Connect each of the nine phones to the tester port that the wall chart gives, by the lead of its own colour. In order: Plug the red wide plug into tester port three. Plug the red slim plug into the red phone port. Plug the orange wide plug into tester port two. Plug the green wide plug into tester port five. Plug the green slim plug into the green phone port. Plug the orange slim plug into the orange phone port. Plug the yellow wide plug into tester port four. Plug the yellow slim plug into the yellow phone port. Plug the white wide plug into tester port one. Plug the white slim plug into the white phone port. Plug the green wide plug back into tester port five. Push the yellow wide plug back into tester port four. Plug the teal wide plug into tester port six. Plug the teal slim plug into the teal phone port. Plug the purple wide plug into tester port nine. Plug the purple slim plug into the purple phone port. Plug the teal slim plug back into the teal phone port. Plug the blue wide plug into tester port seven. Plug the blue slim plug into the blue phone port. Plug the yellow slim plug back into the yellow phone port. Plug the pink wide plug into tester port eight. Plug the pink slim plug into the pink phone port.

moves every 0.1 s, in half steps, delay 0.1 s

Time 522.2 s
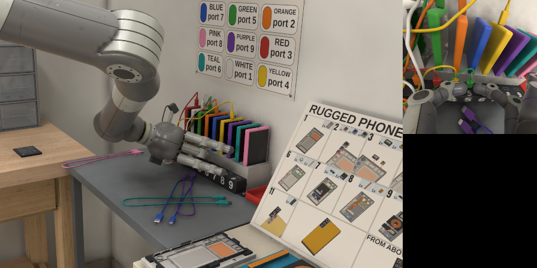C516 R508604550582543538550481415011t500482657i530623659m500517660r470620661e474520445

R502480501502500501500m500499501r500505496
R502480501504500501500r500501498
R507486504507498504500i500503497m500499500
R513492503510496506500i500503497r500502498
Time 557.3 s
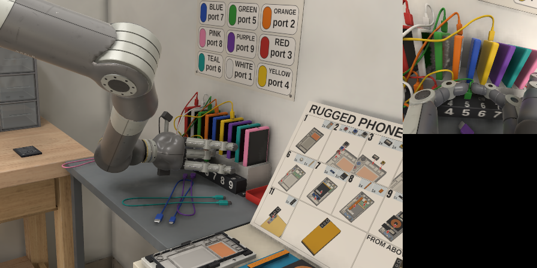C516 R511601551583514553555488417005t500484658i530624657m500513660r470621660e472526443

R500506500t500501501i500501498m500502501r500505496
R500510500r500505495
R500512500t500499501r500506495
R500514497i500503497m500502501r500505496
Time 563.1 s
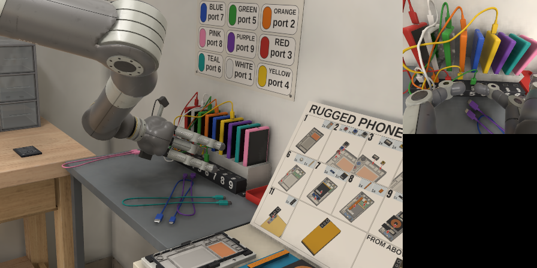C516 R500599549578540548554493416016t500479658i530625657m500519660r470618663e475516439

Rr500505496
Rr500503497
R500500506503500497500t500501499m500499499
R503498515509498489500t500503499i500497503m500495498r500499500
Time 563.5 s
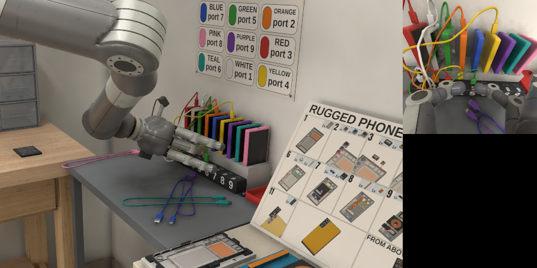C516 R501599549578540548554493416016t500479658i530625657m500519660r470624658e475516439

R505498525516498485500t500501500i500500501m500499500r500501499
R507498532518498482500t500503499i500496503m500495498r500497503
R505500528517498483500t500501500i500501499m500500501r500502499
R504500520512498486500t500502499i500501499m500497499r500499501
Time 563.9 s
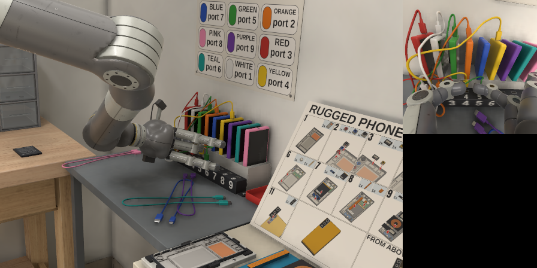C516 R502598555581525552555496417010t500481657i530621661m500515659r470623658e473523442

R507498514507498492500t500499501i500505495m500502502r500501499
R511500512t500500501i500505496m500501501r500501499
R515500510t500500501r500503497
R515500510
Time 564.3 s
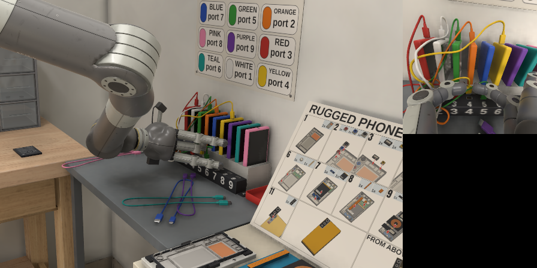C516 R504598558582519554555497417011t500481658i530623659m500515660r470622659e472526445

R513500509i500501499r500503497
R515500510t500501500r500504496
R512500510r500504496
Rm500501501
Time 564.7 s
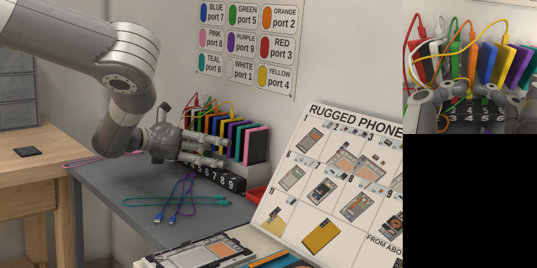C516 R507598560582519554556497417010t500482658i530625657m500515659r470622659e472525446

Rr500504496
Rr500503497
Rm500501501
R500500497t500499500
R488498490
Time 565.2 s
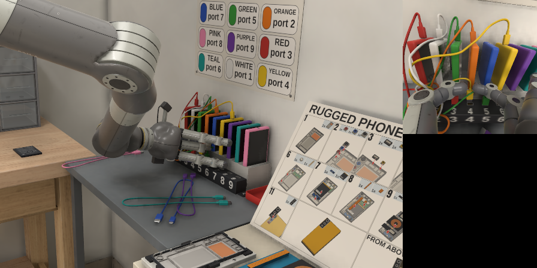C516 R507598560582519554556497417010t500482658i530625657m500515660r470621660e472525447

R479500482m500501501
R473500479
R476498476499500502500r500503497
R481496470495500506500
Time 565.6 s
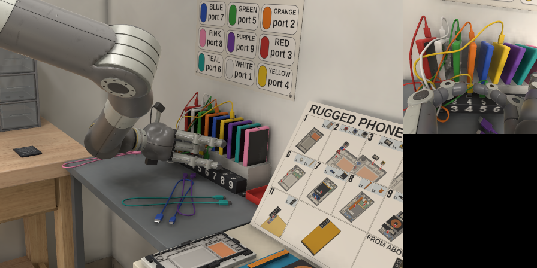C516 R502598556582519554556497417011t500482658i530625657m500516661r470621660e472526444

R486490459491502511500
R489488443486502517500r500503497
R488484434483500523500
R488484431482500524500
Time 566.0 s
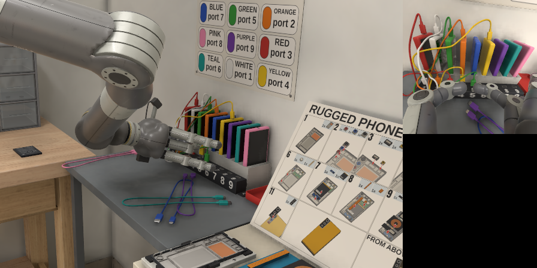C516 R498596545580532551555496417011t500482658i530625657m500516661r470620661e474521435

R490486438482500521500r500503497
R492490454486500517500
R494494471491502511500r500503497
R498498487r500507494
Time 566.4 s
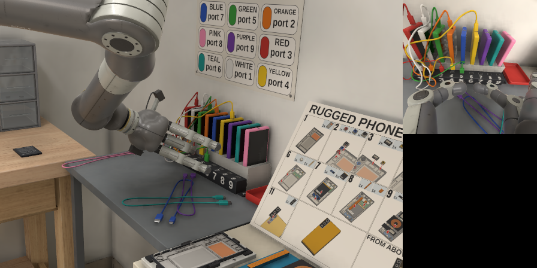C516 R496593533574548547556495418011t500482658i530625657m500516661r470618663e477507425

R501500498499500502500
Rr500508493
R500500500r500503497
Rt500497503m500503502
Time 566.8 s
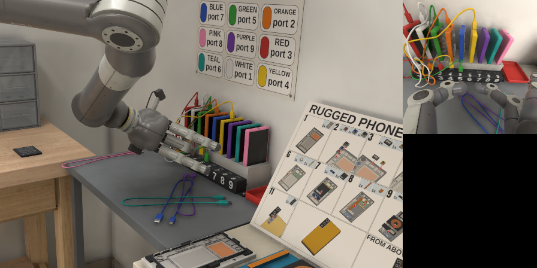C516 R496593532573550546556494417011t500482658i530625657m500516661r470625657e477505424

Rt500484514m500518513
Rt500456522m500545520
Rt500435516m500560515
Rt500444505m500553504
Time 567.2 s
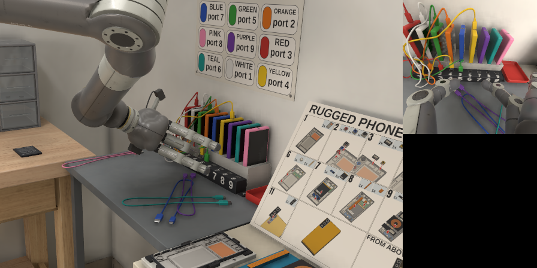C516 R496593532573550546556494417067t500456676i530625657m500547679r470625657e477505424

Rt500465497
Rt500485496m500514497
Rt500494498
Rt500495498
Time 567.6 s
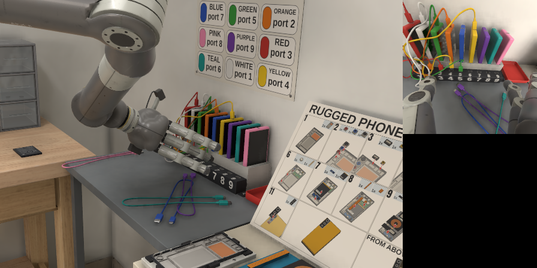C516 R496593532573550546556494417152t500411677i530625657m500589679r470625657e477505424

Rt500505499m500492500
Rt500510499m500489500
Rt500511499m500489499
Rt500509499m500490499
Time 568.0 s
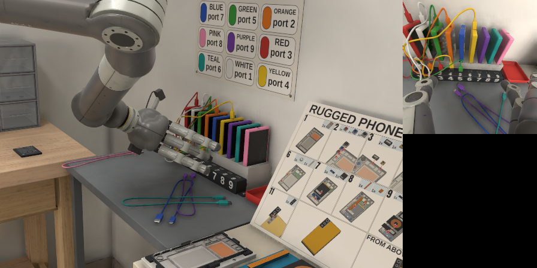C516 R496593532573550546556494417139t500417676i530625657m500580679r470625657e477505424

Rt500507500m500489500
Rt500507500m500488500
Rt500507500m500488500
Rt500507500m500488500
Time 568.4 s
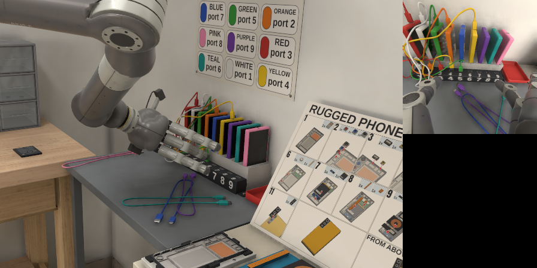C516 R496593532573550546556494417117t500426676i530625657m500566678r470625657e477505424

Rt500507500m500488500
Rt500508500m500488500
Rt500509500m500488500
Rt500509500m500488500
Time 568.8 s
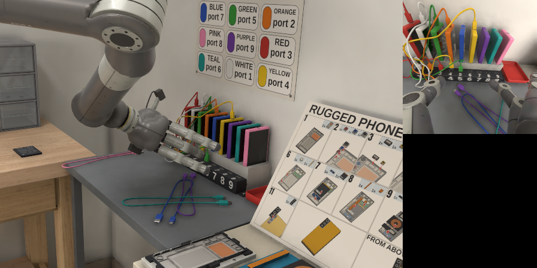C516 R496593532573550546556494417095t500434676i530625657m500552678r470625657e477505424

Rt500510500m500488500
Rt500510500m500488500
Rt500510500m500488500
Rt500509500m500488500
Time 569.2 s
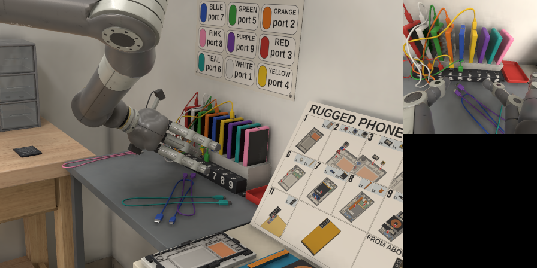C516 R496593532573550546556494417070t500444676i530625657m500538678r470625657e477505424

Rt500511500m500488500
Rt500512500m500488500
Rt500512500m500494500
Rt500512500m500494500
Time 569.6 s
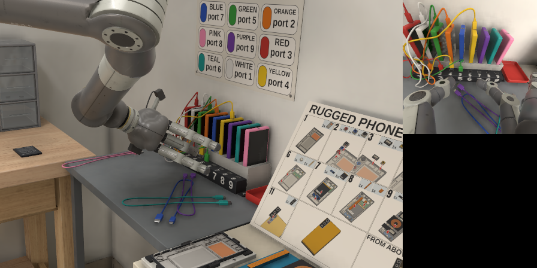C516 R496593532573550546556494417043t500456676i530625657m500523678r470625657e477505424

Rt500513500m500496500
Rt500513499
Rt500514499
Rt500503499m500496499r500499501
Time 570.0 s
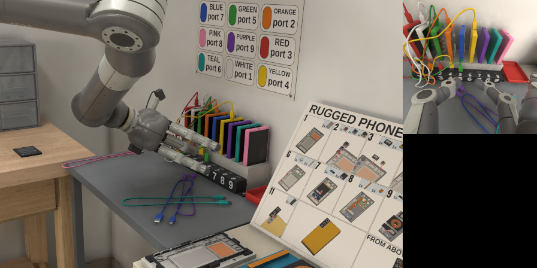C516 R496593532573550546556494417025t500471676i530625657m500519678r470625657e477505424

Rt500505498i500496503m500490496r500495504
Rt500502500i500500499m500499500r500500501
Rt500506499i500498501m500495498r500499501
Rt500509497i500495504m500490496r500494505
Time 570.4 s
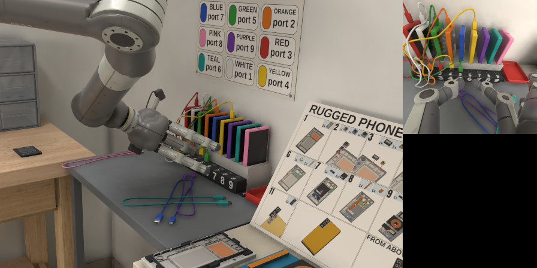C516 R496593532573550546556494417014t500476675i530622658m500514677r470622659e477505424

Rt500500501i500502499m500504501r500502499
Rt500500502i500503498m500508503
Rt500498502
hold
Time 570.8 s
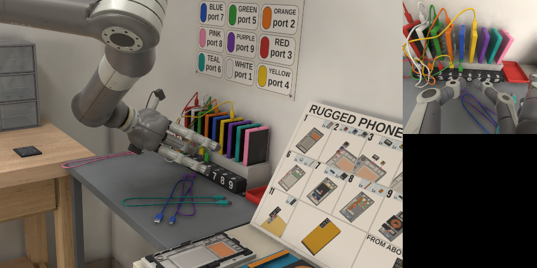C516 R496593532573550546556494417013t500479676i530624658m500516677r470623658e477505424

hold
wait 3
R505502525t500502499m500497499
R509502550500502500500t500505498i500497503m500492497r500497503
R509504563t500502499i500500501m500497499r500499500
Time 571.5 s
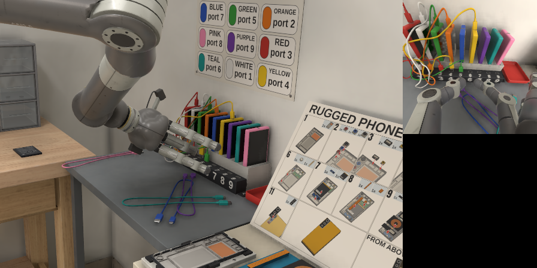C516 R496593534573550546556494417015t500479676i530624657m500518678r470624657e477505426

R509504566t500505499i500496503m500493498r500497502
R512504560500502500500t500508498i500494505m500489496r500494505
R513502553t500499501i500502498m500501501r500503498
R513504537i500507494m500508503
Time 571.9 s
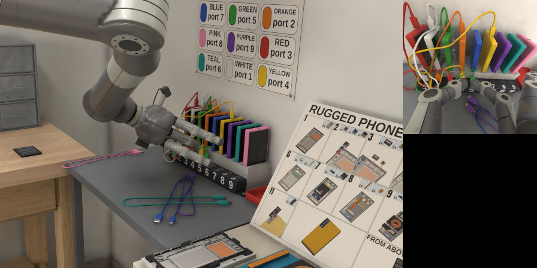C516 R499594548574550545555494416001t500484674i530618663m500509675r470621660e476508438

R515504523i500509492
R518504516i500505496
R518504516
R514506512
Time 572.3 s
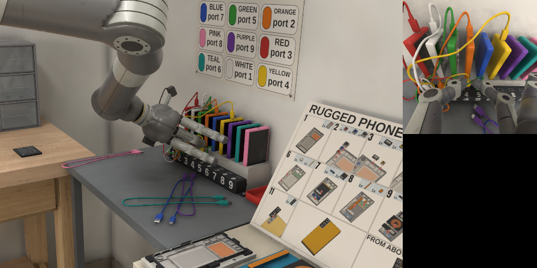C516 R502596555574550545554494416010t500482675i530623658m500516678r470625657e476508444

R509508505i500501499
R504506501
hold
hold
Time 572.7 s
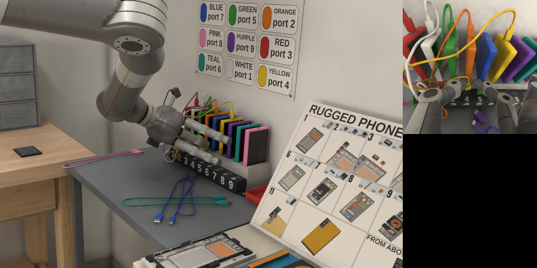C516 R504597557574550545555494416011t500482675i530625657m500516678r470625657e476509446

R502500501507500495500t500503500m500497500
R502500501511500491500t500504500m500496500
R502500501508498494500
Rt500504500m500495500
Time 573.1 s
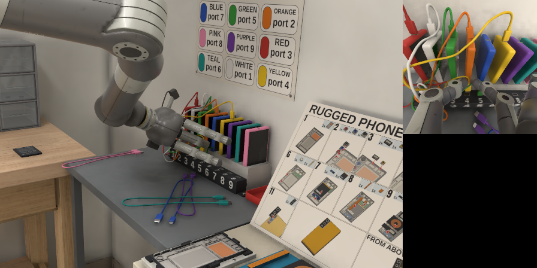C516 R505597557576545547554496416007t500484675i530625657m500514678r470625657e475511445

R502500501501500498500t500504500m500495500
Rt500504500m500495500
Rt500505500m500494499
Rt500499500m500493499
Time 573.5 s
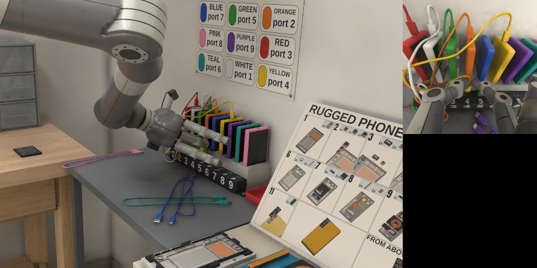C516 R505596557576544548555496416002t500487676i530625657m500512679r470625657e475512445

Rm500493499
Rm500493499
Rt500503499m500496498
Rt500507498i500497503m500491496r500498502
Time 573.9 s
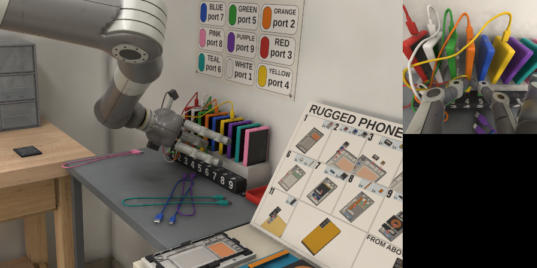C516 R505596557576544548555496416000t500485676i530625657m500508679r470625657e475512445

Ri500495504r500496503
Ri500495505r500495504
R500500500m500492496
R497500497498498496500t500503498i500501500m500495497r500500501
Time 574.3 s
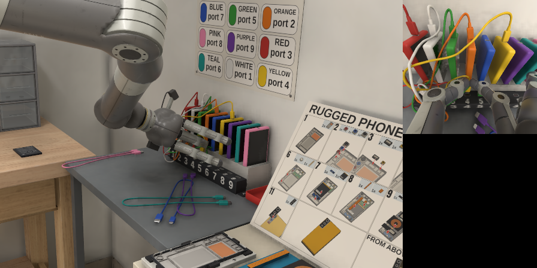C516 R505596557576544548555496416000t500487676i530620661m500508679r470620661e475512445

R492500493495498493500t500500499i500503497m500501498r500503497
R488498492494496492500t500497500i500504496m500505499r500504496
R487498491494496492500t500496500i500505496m500506500r500504496
R488498492495498493500i500503497r500505496
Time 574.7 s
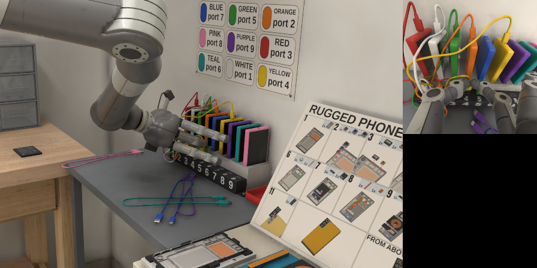C516 R503596556577541548556490418001t500486676i530619662m500511677r470619662e475512445

R490500494495498493500i500505496
R493500496r500505496
Rm500499500r500502498
Rm500499500
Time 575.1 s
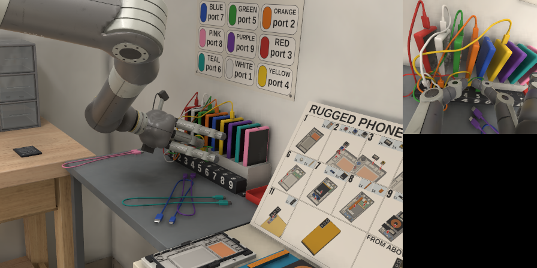C516 R501596554578540548557486419008t500483676i530624657m500514678r470625657e475512445

Rr500501499
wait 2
R503502500507498495500
R504504501513496490500
R509506502520496486500
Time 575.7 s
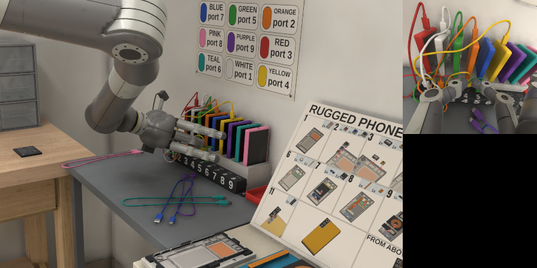C516 R501596554578538549557487419007t500483676i530625657m500514678r470623659e475513445

R509506502523496483500
R509506502524496481500
R507506504526494482500
R506506502521494484500
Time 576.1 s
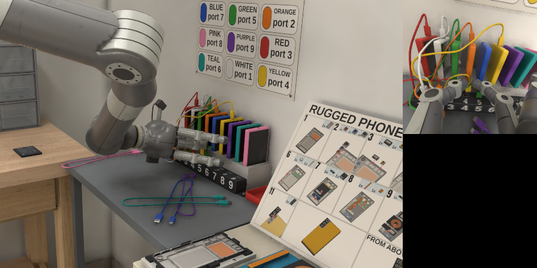C516 R503597555580520556558493419007t500483676i530625657m500514678r470623659e473522443

R504504501515496489500m500501500
R502504501510498495500m500501500
R502504501
R502506501501500498500
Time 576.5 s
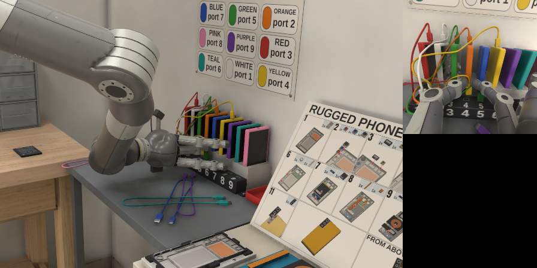C516 R504597556580506560560498420007t500483676i530625657m500514678r470623659e471529443

R502508501
R500508500
R500508500
R500508500
